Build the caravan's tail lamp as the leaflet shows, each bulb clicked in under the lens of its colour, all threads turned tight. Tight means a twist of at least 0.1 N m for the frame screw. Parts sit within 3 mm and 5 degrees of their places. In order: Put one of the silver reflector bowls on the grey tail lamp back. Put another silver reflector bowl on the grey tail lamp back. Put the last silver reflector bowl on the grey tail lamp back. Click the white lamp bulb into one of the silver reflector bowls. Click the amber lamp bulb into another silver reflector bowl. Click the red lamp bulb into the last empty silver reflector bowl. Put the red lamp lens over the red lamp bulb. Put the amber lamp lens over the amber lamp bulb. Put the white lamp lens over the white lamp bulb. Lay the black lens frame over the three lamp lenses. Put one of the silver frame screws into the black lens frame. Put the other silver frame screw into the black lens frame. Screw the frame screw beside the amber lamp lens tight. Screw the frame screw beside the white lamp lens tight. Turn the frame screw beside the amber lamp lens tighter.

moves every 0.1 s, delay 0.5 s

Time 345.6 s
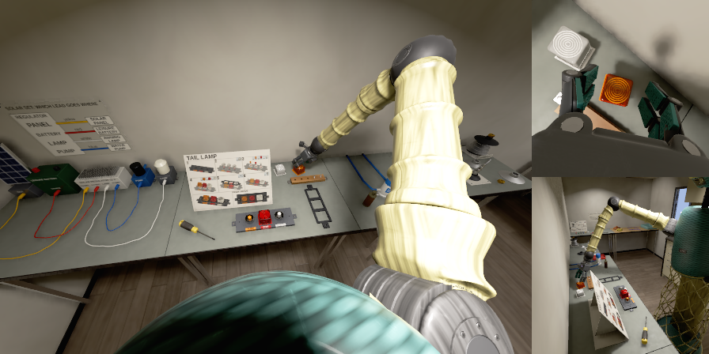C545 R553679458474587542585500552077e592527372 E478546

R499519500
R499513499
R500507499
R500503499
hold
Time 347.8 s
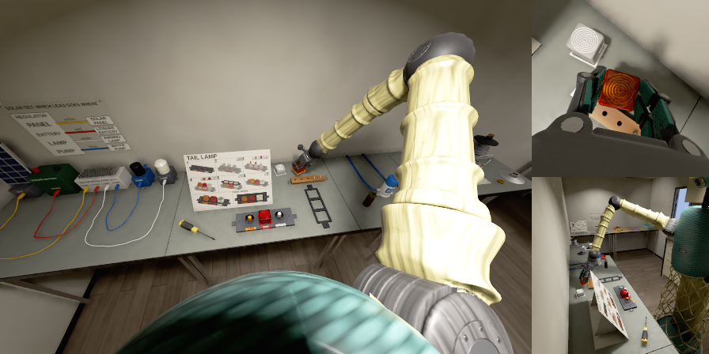C545 R550677447476587544588500548055e601525368 E478546

R473490454500505500500
R470492456499505500500
R466495458499505500500
R462497459500505500500
R459499461500505501500e475511519
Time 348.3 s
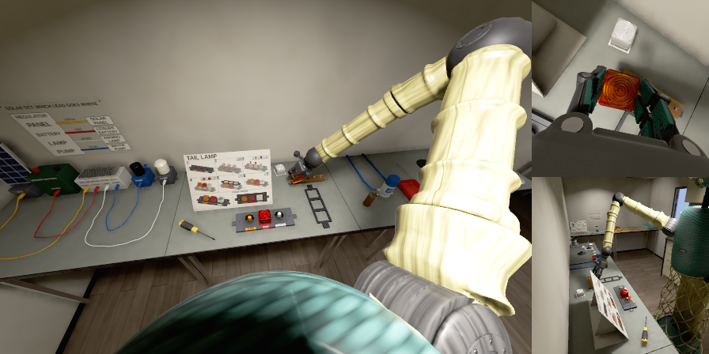C545 R541667420480587546592500540055e613519359 E478546

R458502465500504501500e467512522
R456505468500504500500e457513526
R455506470500504500500
R454507470500505501500
R454507470500505501500e443514521
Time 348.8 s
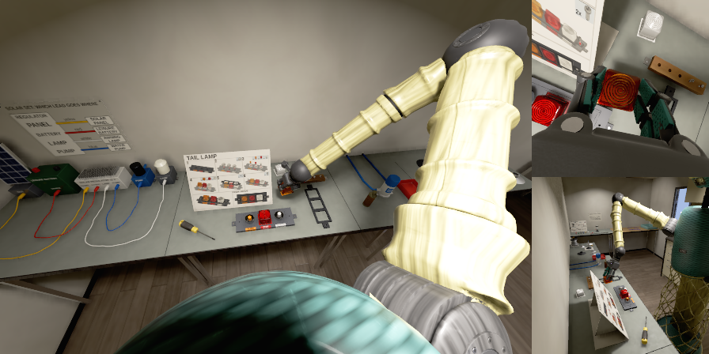C545 R524663395486587547595499530055e609521362 E478546

R454507470500504501500e441515518
R458508473500504500500e445516515
R469516480e455520512
R482522488499501501500e470523508
R493519495e486519505
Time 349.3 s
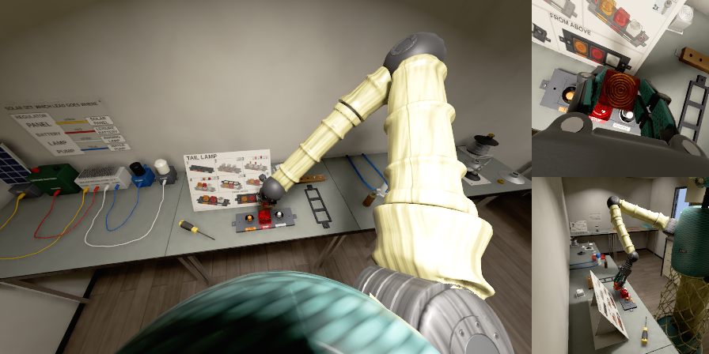C545 R500666377490587549598500521055e584527375 E478546

R499513499e495513503
R501509500500500500500e500508503
R500506500
hold
R500501500
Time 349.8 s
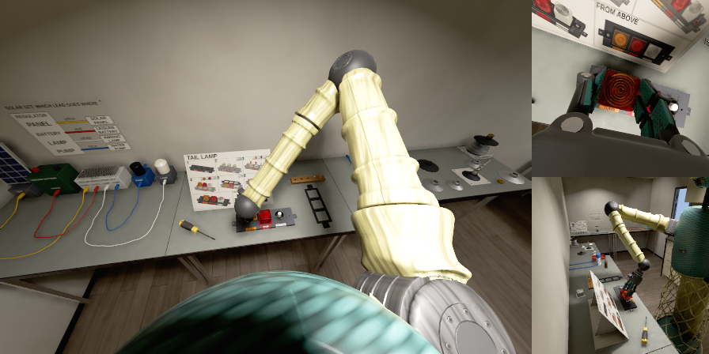C545 R482673365493587549599499515055e557537382 E478546

hold
hold
hold
hold
hold
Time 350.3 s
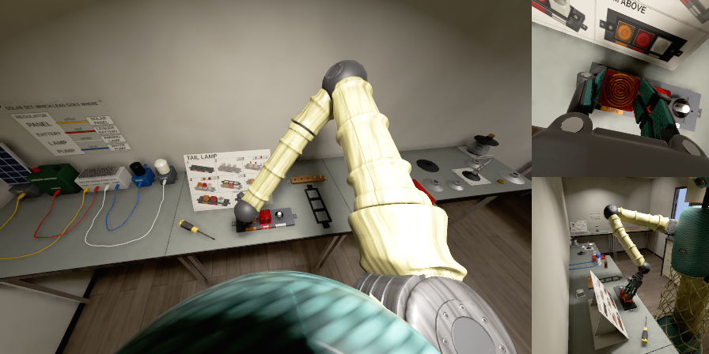C545 R481678364493587549599500515055e555542384 E478546

R500500500
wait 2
R501502500
R502504500500499500500
R501505500
R500506500
hold
